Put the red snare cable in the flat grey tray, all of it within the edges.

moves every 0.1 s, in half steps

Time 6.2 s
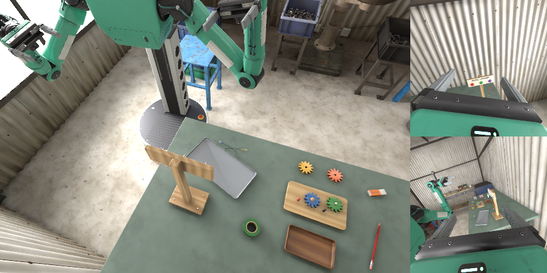C557 R363608412588508453452512413110e288682480 L508586393452507412418532547110e541674445

R499498503 L499498503500500500494
L491512495502498499500
L479534481508496499491
L463556466513494499500
L455572457515492500491
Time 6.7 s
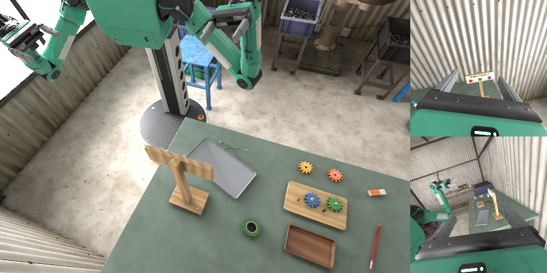C557 R363608412588508453452512413110e288682480 L503595387455513412417530547087e540678447

L450582452517492499500
L450586450519492498491
L450586450519492498500
L450584450519490498490
L450584450519490498500
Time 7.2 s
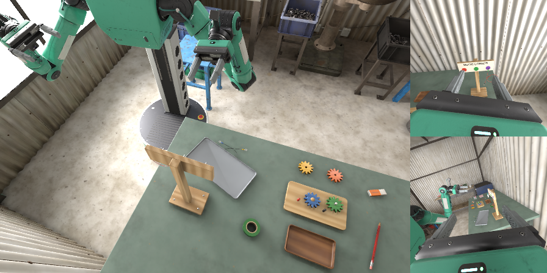C557 R363608412588508453452512413110e288682480 L490618373463529412413523544067e535686452

L450584450520492500491e479518498
L451586449520492500500e474518492
L451586447519490498491e472516486
L450584450519490498500
L450582450519492498492
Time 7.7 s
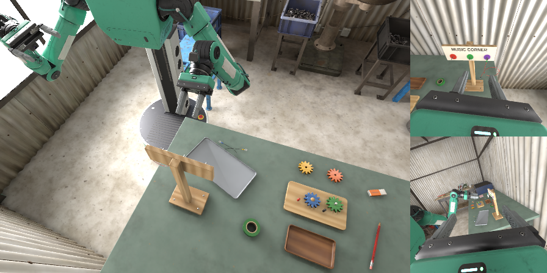C557 R363608412588508453452512413110e288682480 L477642359470545416410516540041e528690450

L452582451519492498500
L453578453517492499495
L459566461515492500500
L470550472511494500500
L482528484506498499500
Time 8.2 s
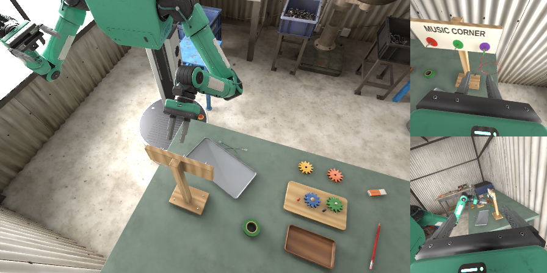C557 R363608412588508453452512413110e288682480 L467660348476556421408512536036e520693445

L493510494
hold
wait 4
L502496504
hold
hold
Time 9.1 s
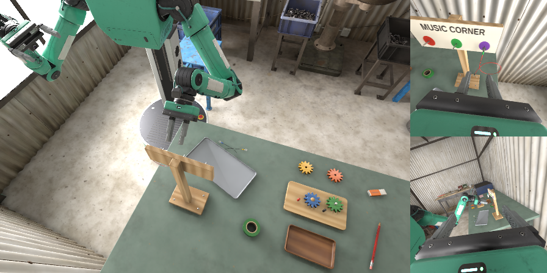C557 R363608412588508453452512413110e288682480 L466660348476556421408512537036e519693445

L498498501500500500487
L491500484502498499500e480500480
L483502466504498498479
L479504457
L482504460
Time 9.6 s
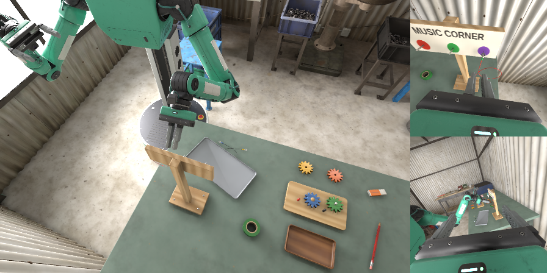C557 R363608412588508453452512413110e288682480 L463661342477558422407512536014e515693439

L486502469
L490502476
L490500478
L490500478
L494498487
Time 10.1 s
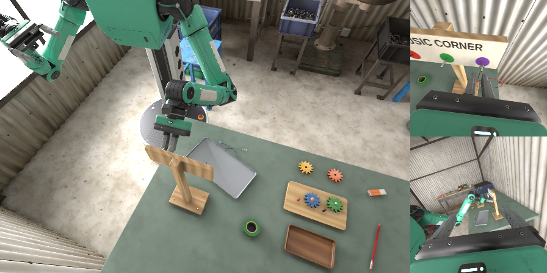C557 R363608412588508453452512413110e288682480 L460662334477558422407512536014e512691435

hold
L499498503
hold
L501498502500500500497
hold
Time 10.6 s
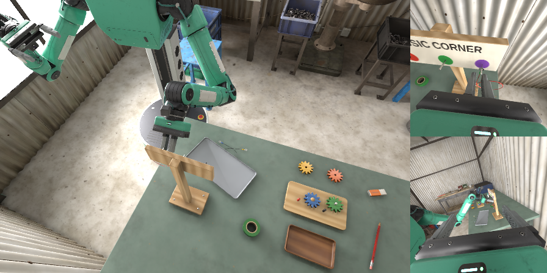C557 R363608412588508453452512413110e288682480 L460662333477558422407512536011e512691434

L501498502500500500497
hold
L499498503500500500497
hold
L502498504
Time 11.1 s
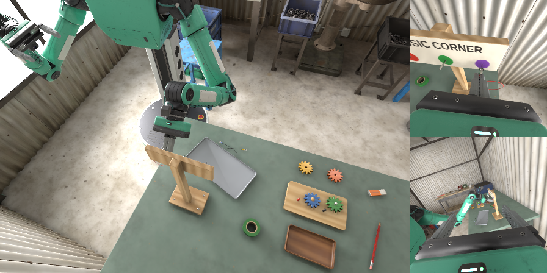C557 R363608412588508453452512413110e288682480 L460662333477558422407512536000e512691434

L505496511
L505492517
L508492523
L509492526499500498500
L509494526500504496500
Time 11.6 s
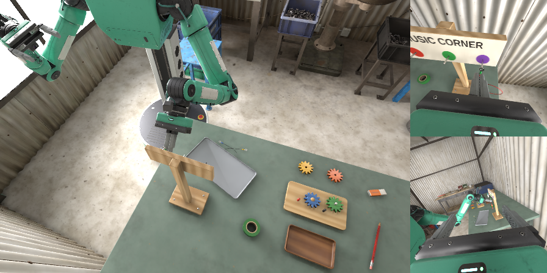C557 R363608412588508453452512413110e288682480 L462661337477558422408512536000e514691436

L510494528502508490500e515494504
L513496534504512483500
L518498540504518479500
L521504539504522474500
L523512533505522472500
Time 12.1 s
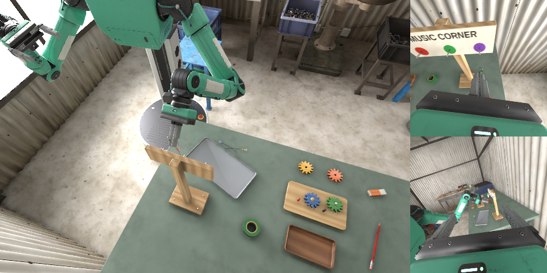C557 R363608412588508453452512413110e288682480 L466661346477564426416525548000e523687439

L519518524505524472500
L517520514505524472500
L517522510505524472500
L518524512505524472500
L520524511505524472500
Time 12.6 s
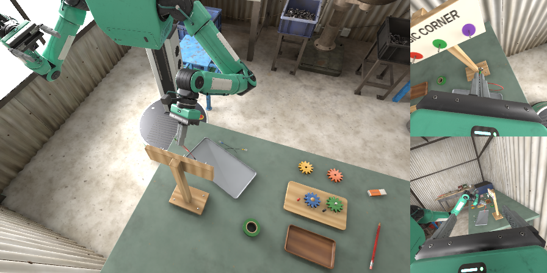C557 R363608412588508453452512413110e288682480 L471667350480573435437542566000e534679441

L519526509505524472500
L519528509504524470500e523478503
L519528509505522472500
L522526510505522472500
L522526510505524472500
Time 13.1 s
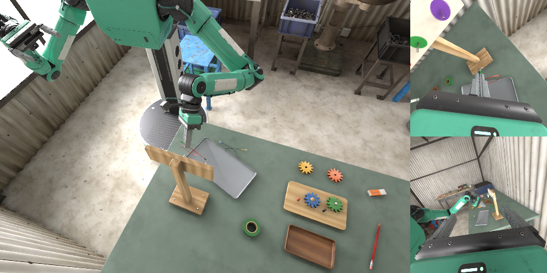C557 R363608412588508453452512413110e288682480 L476674352487580442465551578000e541672442

L521526508505524472500
L521526508505524472500
L521526508503524472500
L521526508503524472500
L521524508505522472500
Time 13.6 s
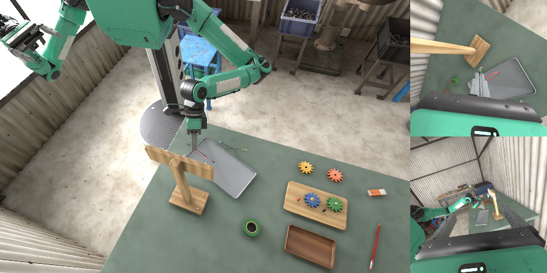C557 R363608412588508453452512413110e288682480 L482682353496585447497553585000e547665444

L521524508505522472500
L521524508504524470500
L521524508504524470500
L523524507503524472500
L521526508503524472500
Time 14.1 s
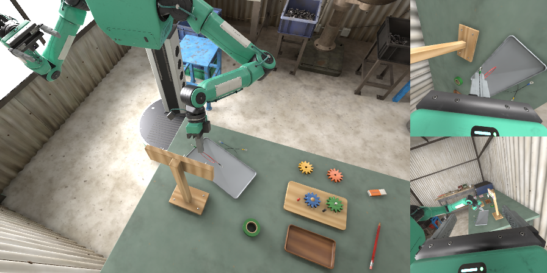C557 R363608412588508453452512413110e288682480 L488689355508587451529546584000e550660444

L521526508505522472500
L521524508505522472500
L520522506504522474500
L518518505505520476500
L515514504503516481500
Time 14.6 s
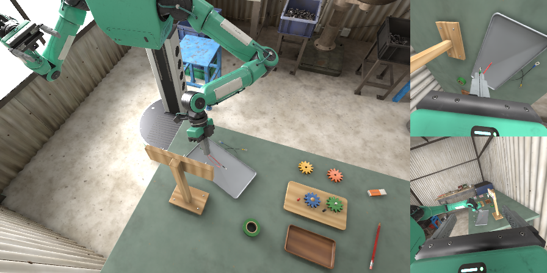C557 R363608412588508453452512413110e288682480 L493695356519586452555532578000e552657444

L509510505501512487500
L504504505500506491500
hold
hold
hold
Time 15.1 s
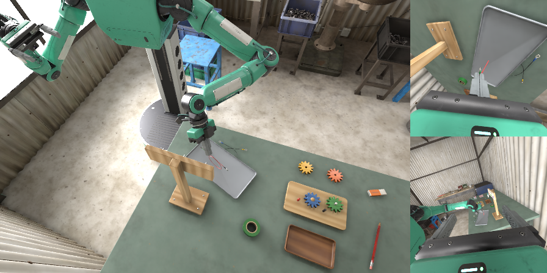C557 R363608412588508453452512413110e288682480 L495697357522585452561527575000e553656444

hold
hold
hold
L505522502498500501500
L512546503e503512516
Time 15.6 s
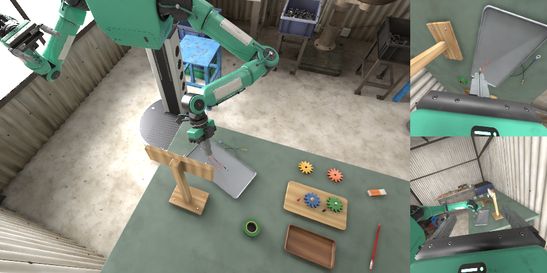C557 R363608412588508453452512413110e288682480 L495699357522584451561527575000e553656444

L521554513e508508523
L526546524499500503500e517494528
L526540530
L524536529500500500500
L517532523
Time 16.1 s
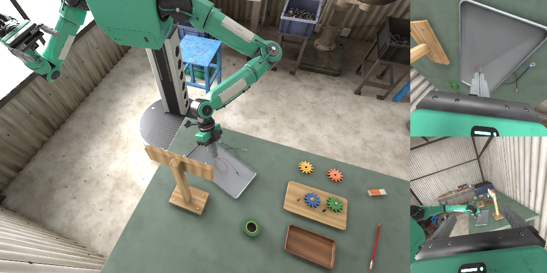C557 R363608413588508453452512413110e288682480 L501711362521584451561528574000e557654451

L515530520
L513530519
L512528517
L507516512
L502504505
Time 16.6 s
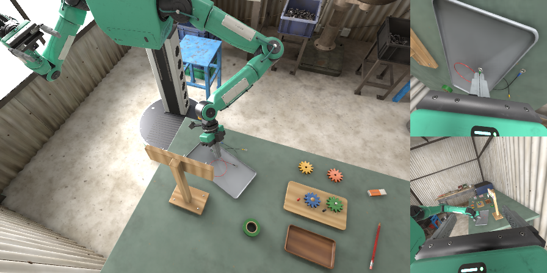C557 R363608412588508453452512413110e288682480 L505719366521584451561528574000e559653454

hold
hold
hold
L499498503500500500515
hold
hold
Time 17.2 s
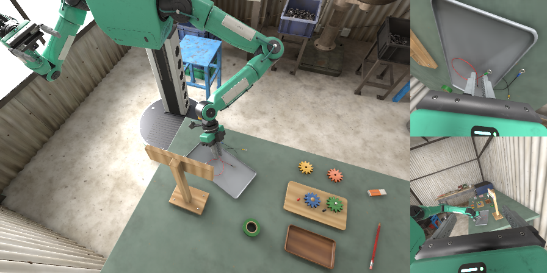C557 R363608412588508453452512413110e288682480 L504719366521584451561528574015e559653454

hold
L499492503
L494474516
L489454529500500500537
L485436540
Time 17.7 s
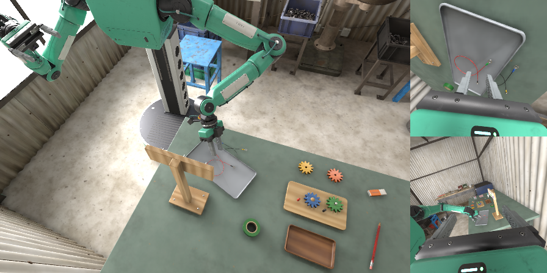C557 R363608412588508453452512413110e288682480 L503713369521584451561528574047e561649455

L483424545500500500540
L480416548500500500538
L481418550500500500537
L484432542
L488450532
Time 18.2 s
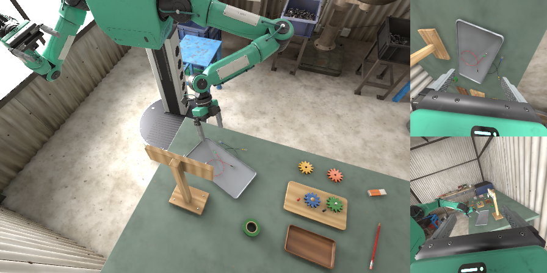C557 R363608412588508453452512413110e288682480 L498694380521584451561528574110e565635455

L495472518
hold
L499498503
hold
hold
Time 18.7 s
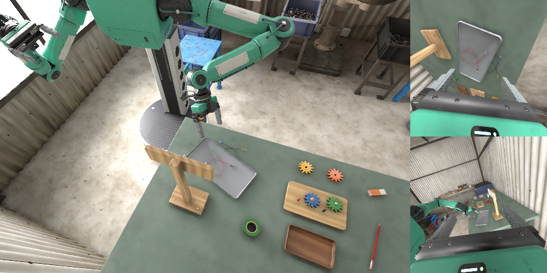C557 R363608412588508453452512413110e288682480 L497691382521584451561528574110e565633455

hold
hold
hold
hold
hold
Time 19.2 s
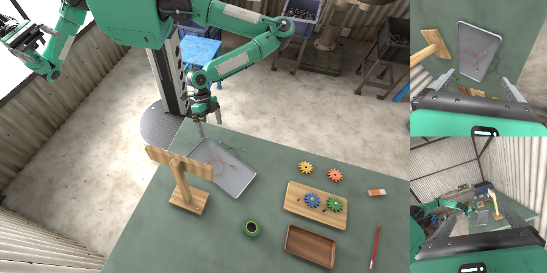C557 R363608412588508453452512413110e288682480 L497691382521584451561528574110e565633455

hold
hold
hold
hold
hold
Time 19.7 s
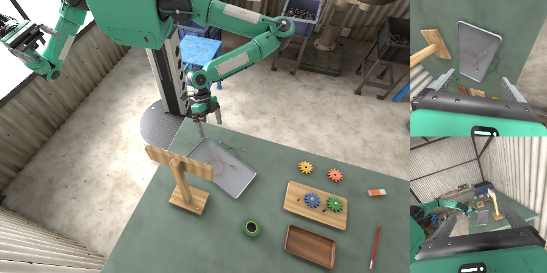C557 R363608412588508453452512413110e288682480 L497691382521584451561528574110e565633455

done
